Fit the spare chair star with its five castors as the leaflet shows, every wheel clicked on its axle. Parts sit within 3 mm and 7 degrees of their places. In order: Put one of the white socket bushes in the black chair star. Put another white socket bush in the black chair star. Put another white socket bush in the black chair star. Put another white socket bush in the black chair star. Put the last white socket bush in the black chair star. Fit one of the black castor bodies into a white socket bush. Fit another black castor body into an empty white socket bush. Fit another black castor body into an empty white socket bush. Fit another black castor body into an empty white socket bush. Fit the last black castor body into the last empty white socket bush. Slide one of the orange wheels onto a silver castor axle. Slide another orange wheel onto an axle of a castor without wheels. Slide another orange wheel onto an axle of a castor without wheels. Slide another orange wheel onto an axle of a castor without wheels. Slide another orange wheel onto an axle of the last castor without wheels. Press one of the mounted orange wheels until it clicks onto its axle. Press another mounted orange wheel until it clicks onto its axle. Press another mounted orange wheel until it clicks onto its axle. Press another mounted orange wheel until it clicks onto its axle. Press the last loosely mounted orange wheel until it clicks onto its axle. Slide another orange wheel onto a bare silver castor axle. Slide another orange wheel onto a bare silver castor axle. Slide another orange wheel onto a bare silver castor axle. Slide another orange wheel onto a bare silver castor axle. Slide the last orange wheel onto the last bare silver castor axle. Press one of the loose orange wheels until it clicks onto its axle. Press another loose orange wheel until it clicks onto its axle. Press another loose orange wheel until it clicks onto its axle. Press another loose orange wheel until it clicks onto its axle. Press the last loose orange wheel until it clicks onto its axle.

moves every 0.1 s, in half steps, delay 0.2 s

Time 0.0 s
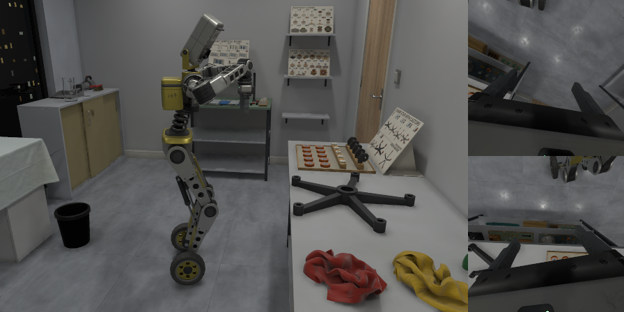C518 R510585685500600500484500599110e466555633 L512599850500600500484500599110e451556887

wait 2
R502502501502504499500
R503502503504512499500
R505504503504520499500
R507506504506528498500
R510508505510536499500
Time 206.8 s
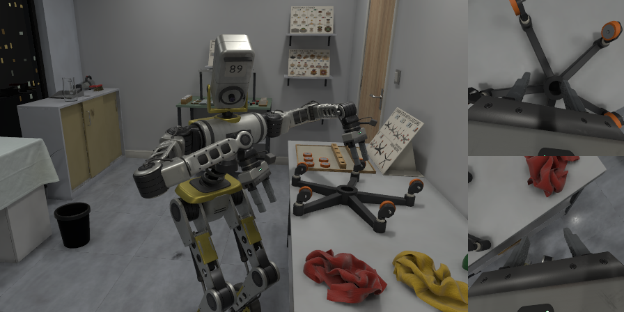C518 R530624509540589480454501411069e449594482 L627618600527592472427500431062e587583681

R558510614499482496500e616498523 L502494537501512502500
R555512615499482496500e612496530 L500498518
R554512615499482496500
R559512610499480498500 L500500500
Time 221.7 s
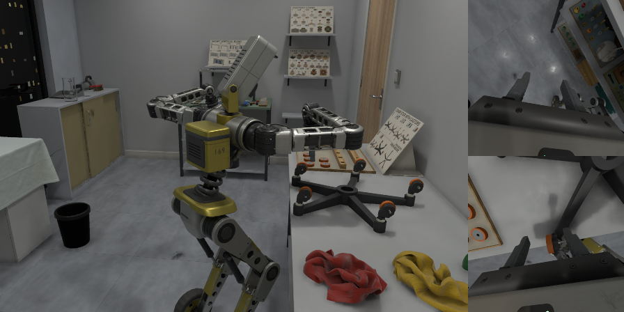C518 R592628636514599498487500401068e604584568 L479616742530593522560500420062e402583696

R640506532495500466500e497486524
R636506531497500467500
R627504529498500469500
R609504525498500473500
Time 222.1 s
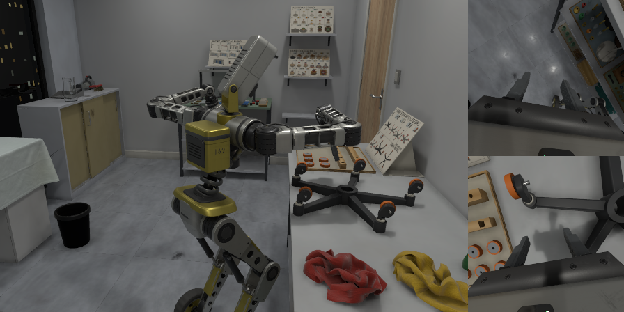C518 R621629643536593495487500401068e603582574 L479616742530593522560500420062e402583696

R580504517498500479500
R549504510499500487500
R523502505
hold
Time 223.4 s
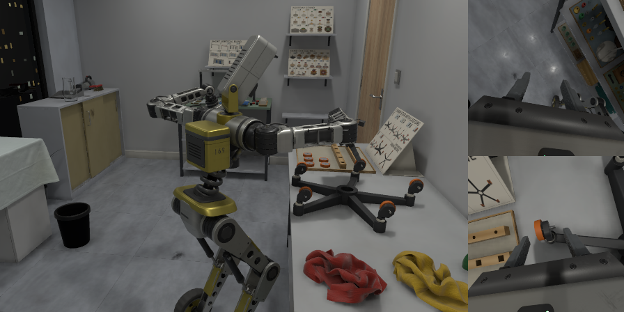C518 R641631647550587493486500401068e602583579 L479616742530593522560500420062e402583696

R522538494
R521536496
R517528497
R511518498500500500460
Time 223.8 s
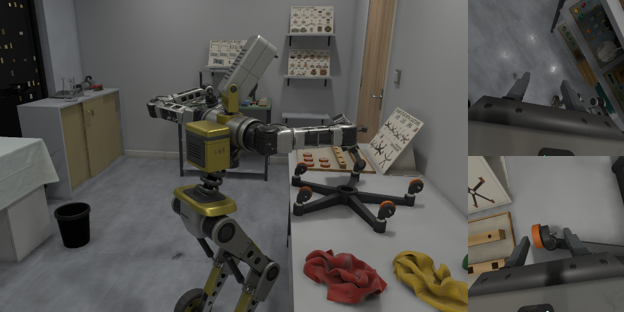C518 R645639646550587493487500401068e602587579 L479616742530593522560500420062e402583696

R504508499500500500460
R500502498500498500460
R498500500502498500460
R500500500500500500460
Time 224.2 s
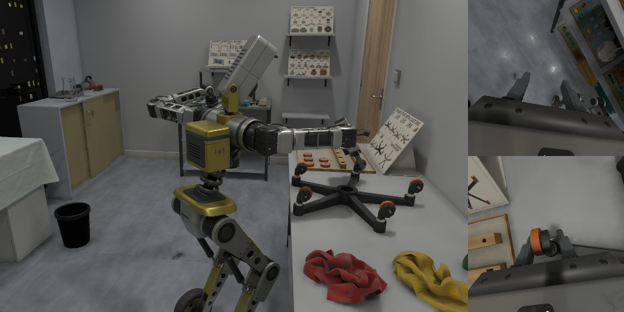C518 R647641645550587493487500401042e602588579 L479616742530593522560500420062e402583696

R500500500500500500460
hold
hold
hold
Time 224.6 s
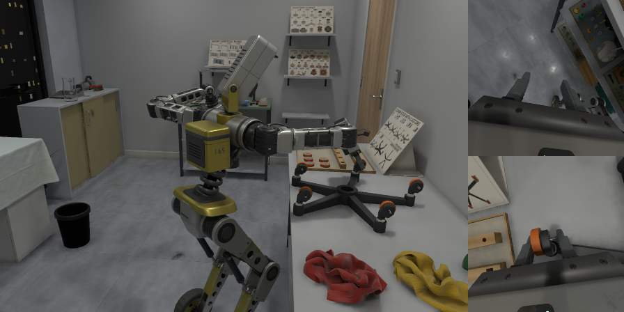C518 R647641645550587494488500401042e602588579 L479616742530593522560500420062e402583696

hold
hold
R500500500500500500520
hold
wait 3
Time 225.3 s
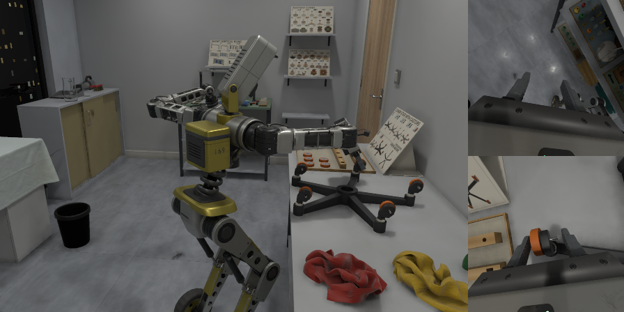C518 R647641645550587494488500401062e602588579 L479616742530593522560500420062e402583696

hold
R494492501
R487482501
R479464504
R470452506502502502500
R459452518506508509500
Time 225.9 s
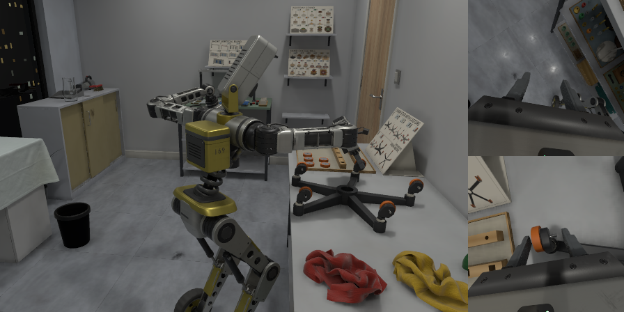C518 R644637646550587494488500401062e602586578 L479616742530593522560500420062e402583696

R450460534512516521500
R439472555518526532500
R430482567524532542506
R427492574525536546500
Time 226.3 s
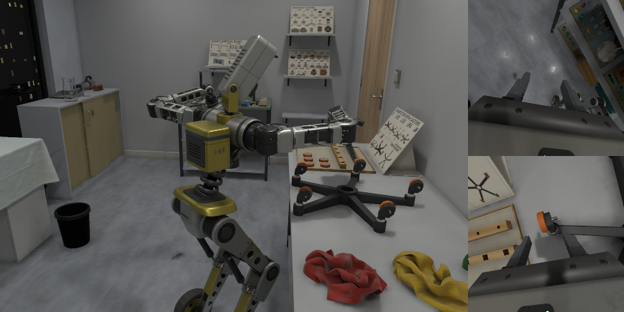C518 R633628653536593497476506403062e601583584 L479616742530593522560500420062e402583696

R426496578526536549500
R426504580528536549500
R426516578529536547500
R428532579527536547500
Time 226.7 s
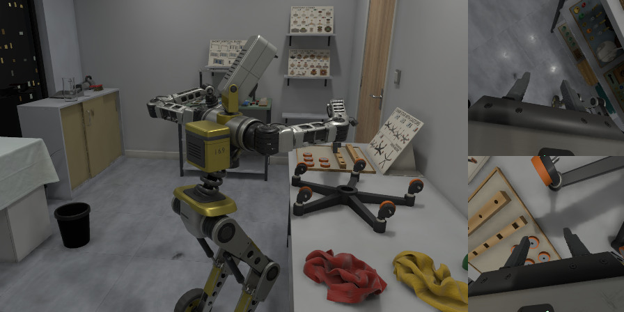C518 R619627667507599508452511413068e598584593 L479616742530593522560500420062e402583696

R430546577525534546500
R438558571524530540500
R451560559520524531500
R467548540512516519500
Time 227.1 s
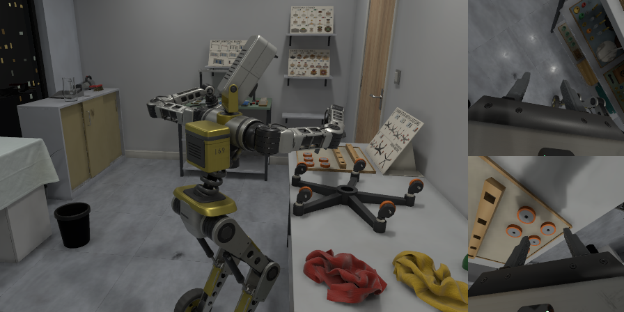C518 R603636686476592532426504433068e594596600 L479616742530593522560500420062e402583696

R481530523506508509500
R492514509503502505500
hold
hold
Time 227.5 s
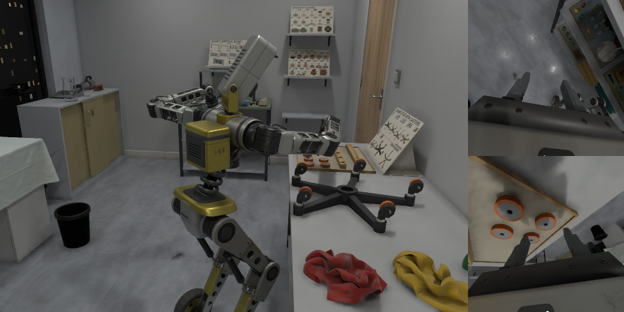C518 R598644692469587539421499439068e592602602 L479616742530593522560500420062e402583696

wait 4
R500506502
R497512503
R494524509
R492534510
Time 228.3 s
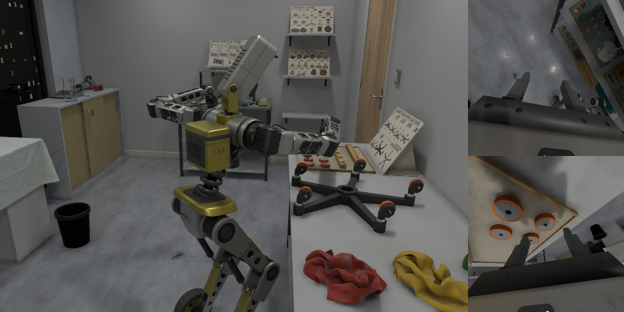C518 R597645692469587539421500438068e591602602 L479616742530593522560500420062e402583696

R489540512
R490538510
R492526509
R497516505500500498460
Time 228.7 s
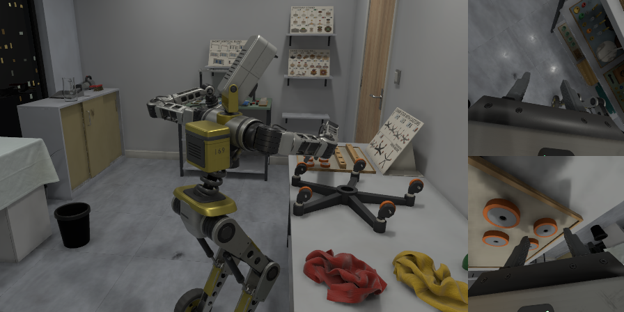C518 R595652694469587539421499438068e589605605 L479616742530593522560500420062e402583696

R500508502500500500460
R500504500500500500460
R500504500500502500490
R500504500500502500490
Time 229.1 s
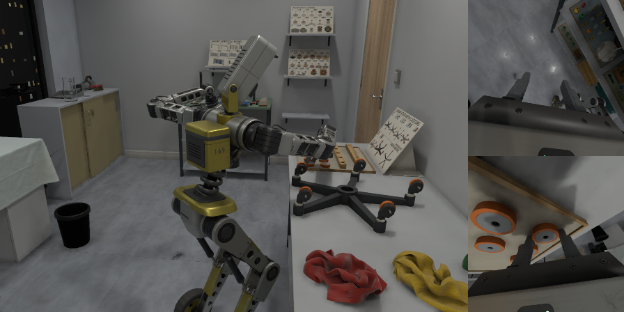C518 R595655695469587539421500438049e588606605 L479616742530593522560500420062e402583696

R500504500500500500490
hold
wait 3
R500494498
R501478496
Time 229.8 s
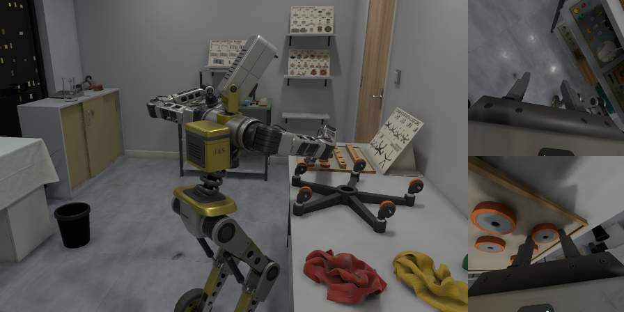C518 R595655695470587540421500439049e588606605 L479616742530593522560500420062e402583696

R503446488500496498500
R505420477501492494500
R508398465502490490500
R507388457503488486500
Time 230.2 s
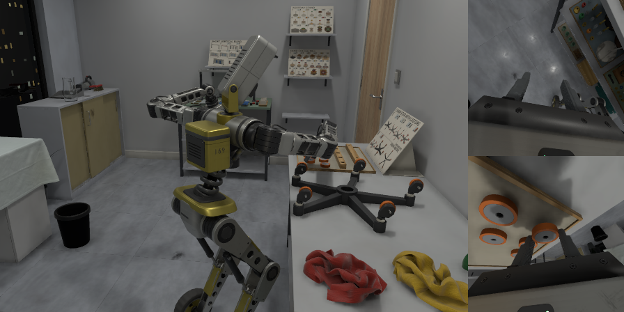C518 R595644692471587539423502437049e592602602 L479616742530593522560500420062e402583696

R508384451505486487500
R509388447505484487500
R514404435504482482500
R516424424505478478500
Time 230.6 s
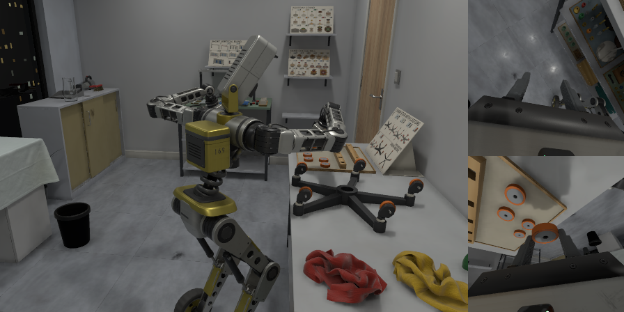C518 R597620682476589540430512430049e598592592 L479616742530593522560500420062e402583696

R520450406505474475500
R523470394508470471500
R525486383509466467500
R526496377508466465500
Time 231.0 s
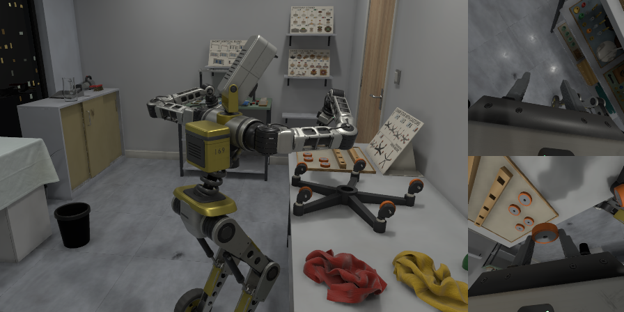C518 R601609666485590540445526421049e602587581 L479616742530593522560500420062e402583696

R527500375508464465500
R525502374509464465500
R525502374509464465500
R525500374509464465500
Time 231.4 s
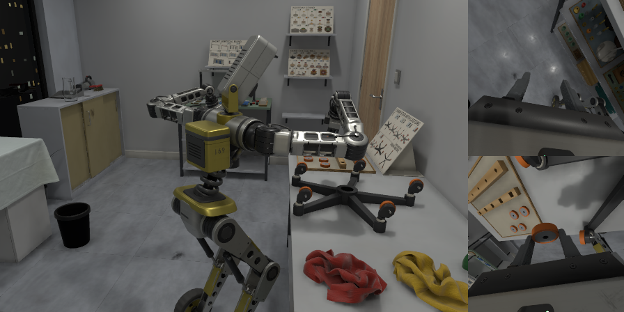C518 R607607636499589545479544413049e602590547 L479616742530593522560500420062e402583696

R525500374508464465500
R527498375508464463500
R524498376510464463500
R524498376509464465500
